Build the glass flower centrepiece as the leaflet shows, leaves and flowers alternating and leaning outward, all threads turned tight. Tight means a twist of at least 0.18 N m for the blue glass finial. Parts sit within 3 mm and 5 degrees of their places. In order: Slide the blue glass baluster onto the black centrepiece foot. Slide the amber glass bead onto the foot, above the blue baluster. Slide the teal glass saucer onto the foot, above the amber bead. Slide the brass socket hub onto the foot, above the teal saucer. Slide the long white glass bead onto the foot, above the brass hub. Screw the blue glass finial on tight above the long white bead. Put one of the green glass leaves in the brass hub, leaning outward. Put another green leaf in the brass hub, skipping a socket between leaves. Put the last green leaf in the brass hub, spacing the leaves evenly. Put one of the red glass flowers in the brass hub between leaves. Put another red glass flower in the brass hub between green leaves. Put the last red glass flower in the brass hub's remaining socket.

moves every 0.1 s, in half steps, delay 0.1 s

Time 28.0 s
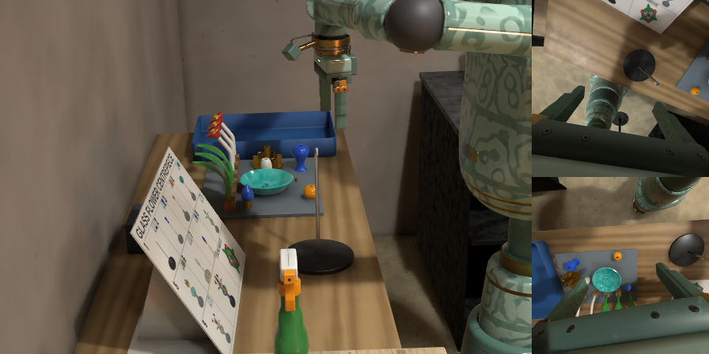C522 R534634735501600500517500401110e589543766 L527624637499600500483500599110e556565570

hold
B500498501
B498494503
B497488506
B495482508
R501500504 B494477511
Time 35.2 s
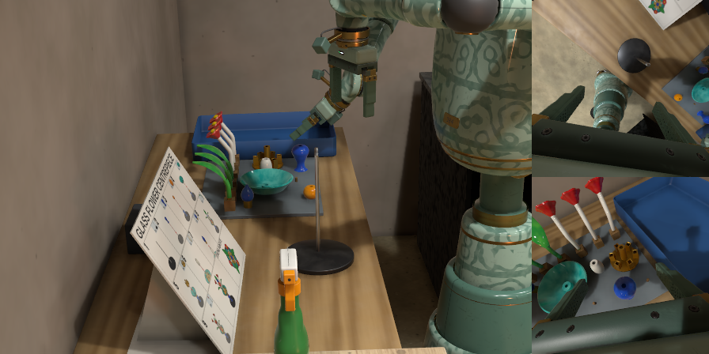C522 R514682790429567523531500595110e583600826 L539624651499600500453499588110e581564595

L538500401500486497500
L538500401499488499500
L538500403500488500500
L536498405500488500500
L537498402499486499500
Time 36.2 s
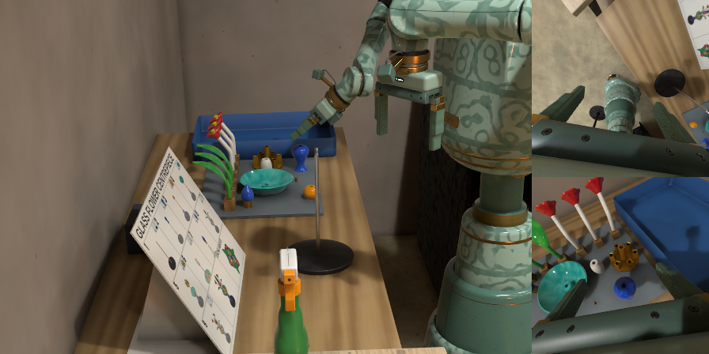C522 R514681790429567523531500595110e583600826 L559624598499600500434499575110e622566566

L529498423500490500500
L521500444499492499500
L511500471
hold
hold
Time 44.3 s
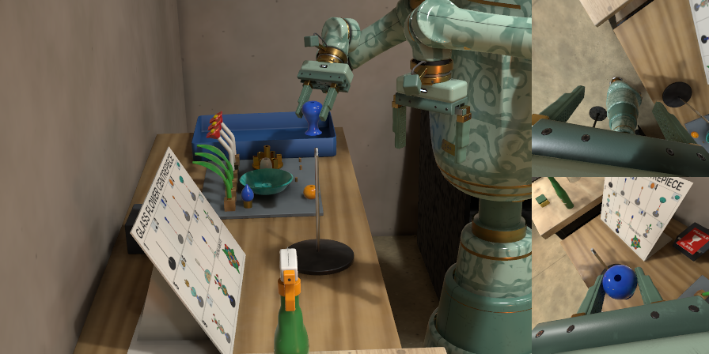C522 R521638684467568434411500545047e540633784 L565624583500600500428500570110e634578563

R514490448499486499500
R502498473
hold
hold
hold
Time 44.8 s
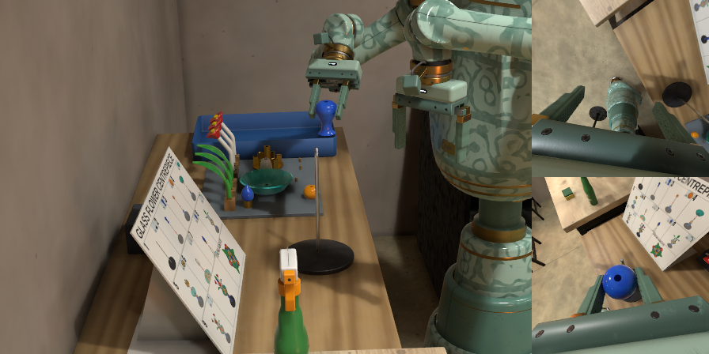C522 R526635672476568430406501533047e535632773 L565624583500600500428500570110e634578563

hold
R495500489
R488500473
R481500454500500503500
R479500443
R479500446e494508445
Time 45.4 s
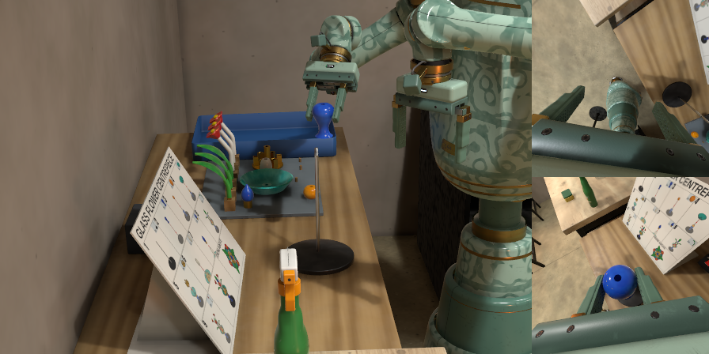C522 R524635666476568430406500533047e534633768 L565624583500600500428500570110e634577563

R483500456499500501500
R489504474
R497510489
R500512494
R500512497
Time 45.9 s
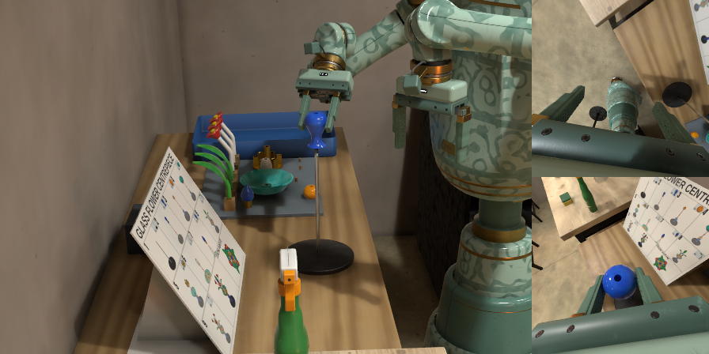C522 R520637656475567430406499533047e533635758 L565624583500600500428500570110e634578563

R501512499
R501510501
R501506501
hold
hold
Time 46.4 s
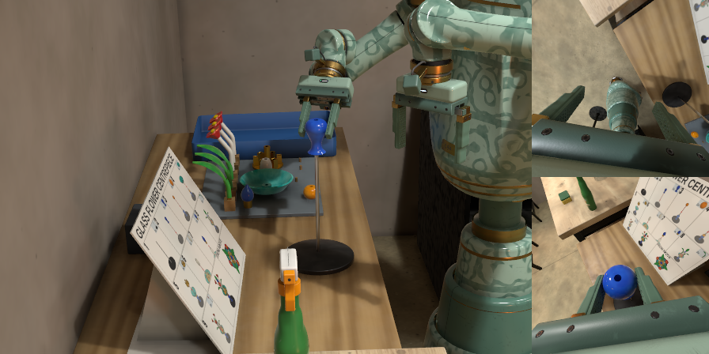C522 R520640656475567430406499533047e535636758 L565624583500600500428500570110e634578563

hold
hold
hold
R501496501
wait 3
R501520501
R501544501
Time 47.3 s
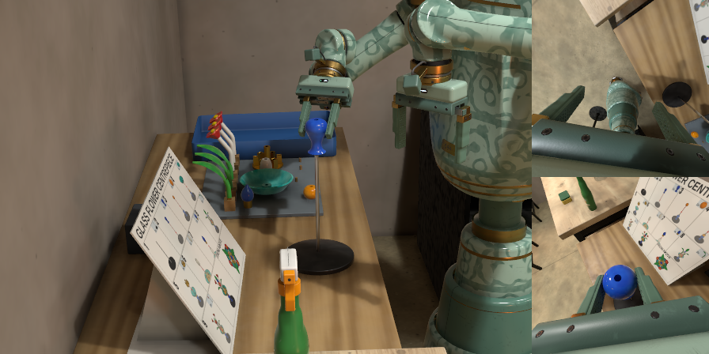C522 R520639656475567430406499533047e534636758 L565624583500600500428500570110e634578563

R500570500
R500590500e542546515
R501600501e546548517
R503602500e543542514
R501602501e539534512
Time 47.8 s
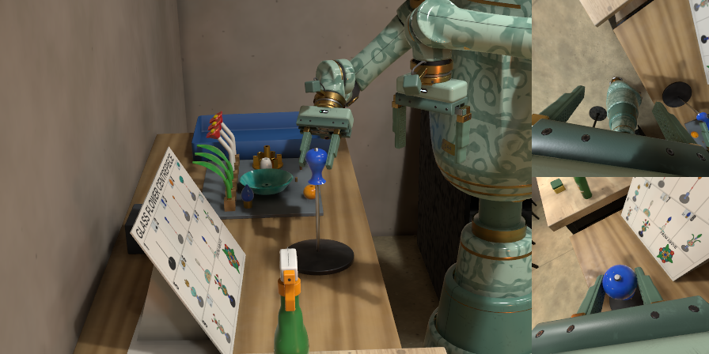C522 R520659656475567430406499533047e543645762 L565624583500600500428500570110e634578563

R501600501e537530509
R501602501e535526505
R501600501
R501586501e510508502
R501572501e493496501
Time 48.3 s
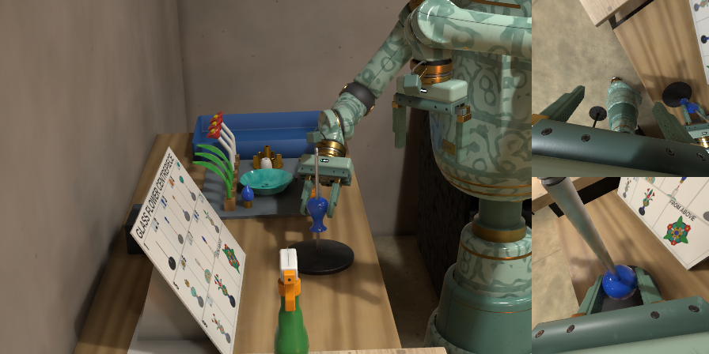C522 R520686656475567430405499533047e552653764 L565624583500600500428500570110e634577563

R501550501e487490501
R501528501e490492498
R500510500
hold
hold
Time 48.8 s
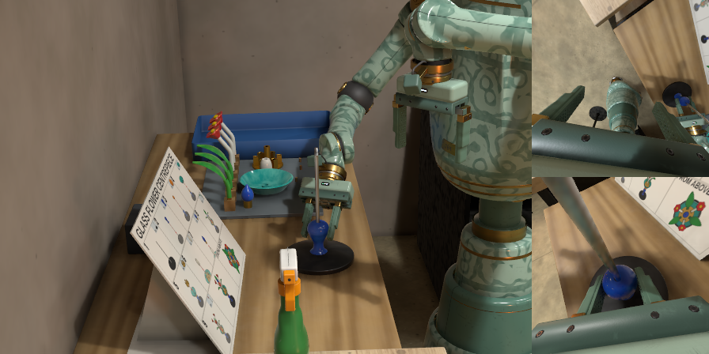C522 R520697656475566429406499533047e550652764 L565624584500600500428500570110e634577563

R501508501501500499514
hold
hold
R500498500
hold
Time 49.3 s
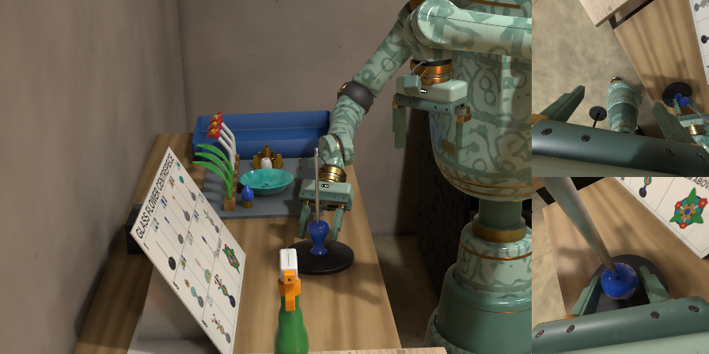C522 R520699656475567430405500533061e551652764 L565624583500600500428500570110e634578563

hold
R505486511
R509470527
R518452551500502500500
R525442573500506500493
R527448590500512500500
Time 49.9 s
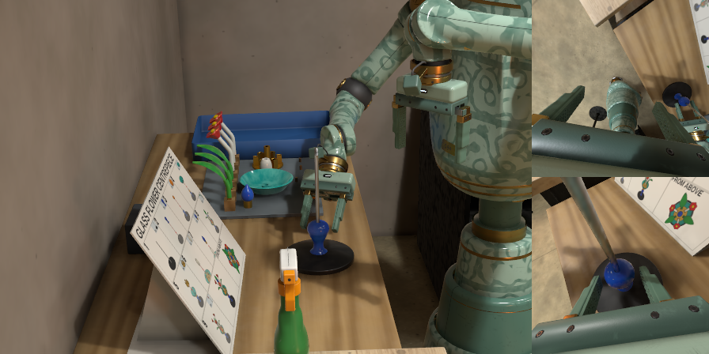C522 R522693662475567430406500533061e550650771 L565624583500600500428500570110e634578563

R528464603501518499500e540486592
R525484611501524499500
R520496617503528500500
R512500618503528500500
R504500620503530497500
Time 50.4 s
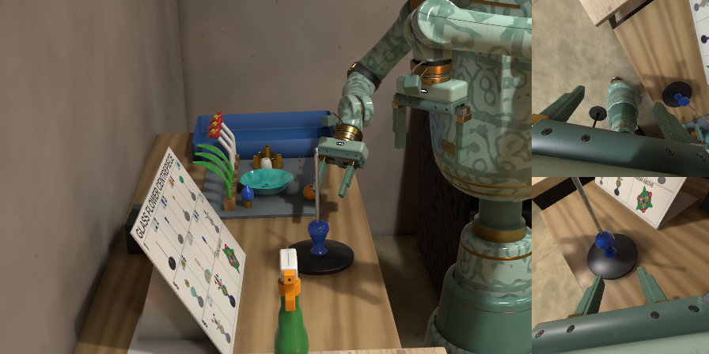C522 R528685689464568436413500549054e561645795 L565624583500600500428500570110e634578563

R495502620503530497500
R488502621501530499500e540432575
R481502620501530499500
R477502618501530499500
R475502604501526499500
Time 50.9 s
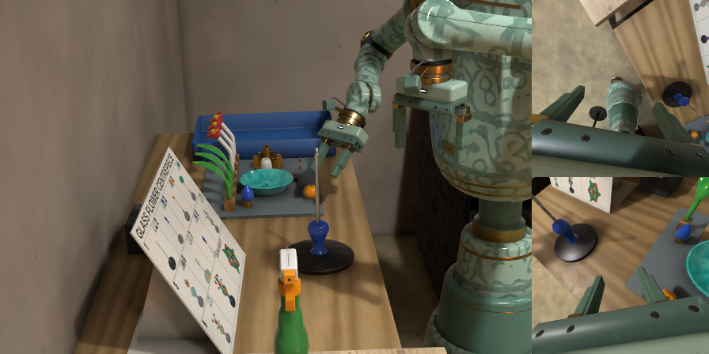C522 R527685721450570449429500571054e571628817 L565624583500600500428500570110e634578563

R478504584501522499500
R486514552501514499500
R492524524
R497518508501502501500
hold
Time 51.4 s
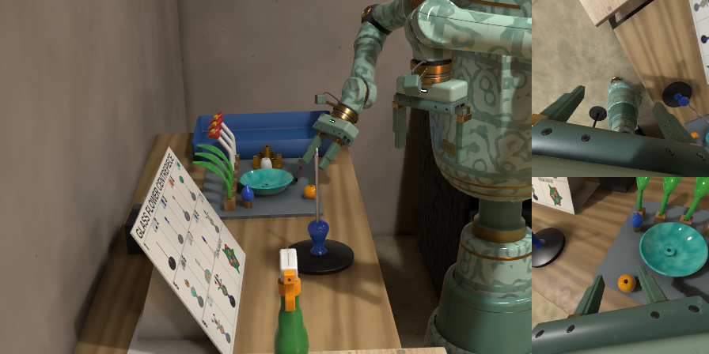C522 R522688739443571458441501581054e572615823 L565624583500600500428500570110e634578563

hold
hold
R497508497
R494518494
R490526493
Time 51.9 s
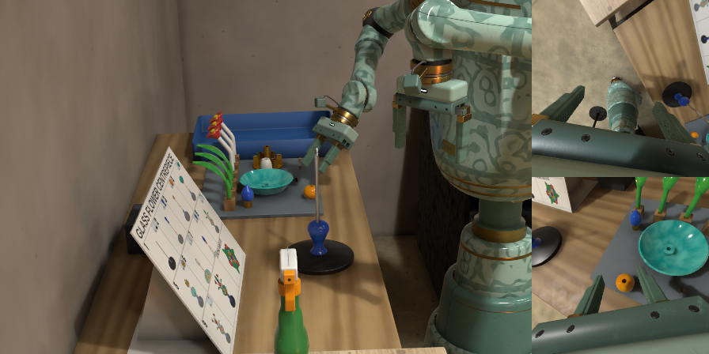C522 R521690739443571459442500581054e573617823 L565624583500600500428500570110e634578563

R489534491
R492550494
R496562498
R503562500
R503550500
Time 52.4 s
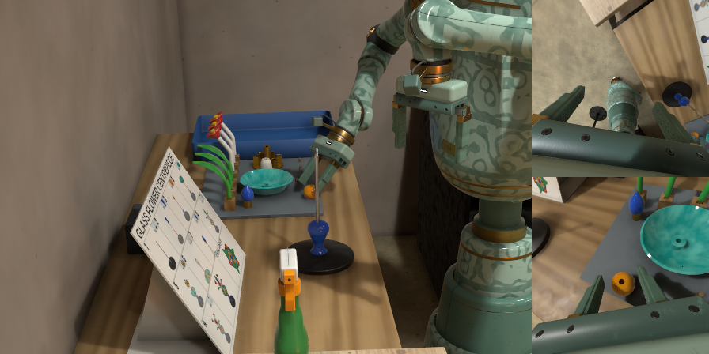C522 R519703737443571459442500581054e575627819 L565624583500600500428500570110e634578563

R503528500
R500508500
hold
hold
R501502501500500500480
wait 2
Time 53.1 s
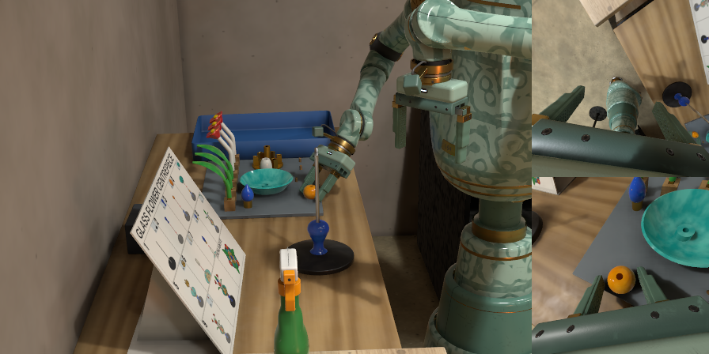C522 R519708737443571459442500581049e577632817 L565624583500600500428500570110e634578563

hold
hold
R500502500501500499491
hold
hold
R499482501
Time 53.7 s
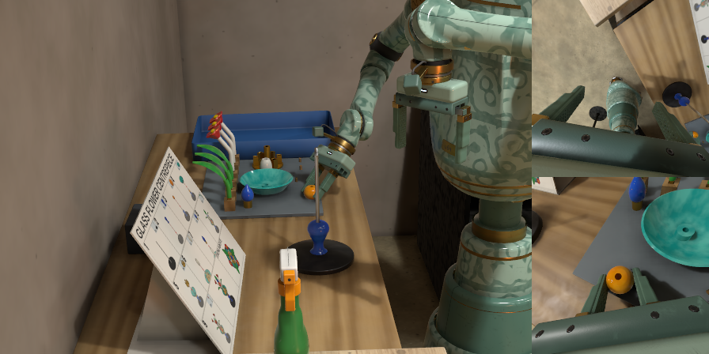C522 R520708737443571459442500581039e577632817 L565624583500600500428500570110e634578563

R499458499
R495424483500496500500
R494404464499490501500
R489404439500484500500
R485414415500478500500
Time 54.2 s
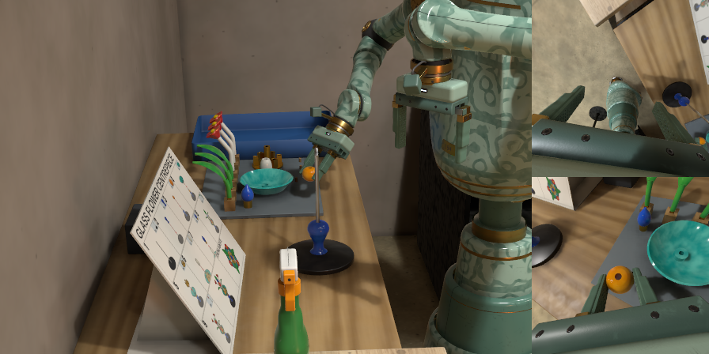C522 R518691733445571456438500578039e572624819 L565624583500600500428500570110e634578563

R488420403500474500500
R494422401497474500500e454530458
R501420402497474500500e452532449
R507420403500472500500e445530439
R513420403500472500500
